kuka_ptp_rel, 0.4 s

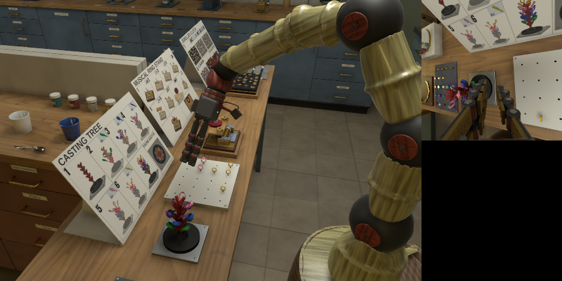R joints 35 0 27 96 36 67 -48, 518 -157 1024, 25 48 -84, -1 -86 -50, 18. Torso joints 111. Base. Camera 281 589 1594, 19 -81 -55, -97 -23 0

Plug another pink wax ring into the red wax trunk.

PTP_REL {A1 -1.64, A2 0.68, A3 1.16, A4 -0.71, A5 -17.15, A6 -15.74, A7 5.34}
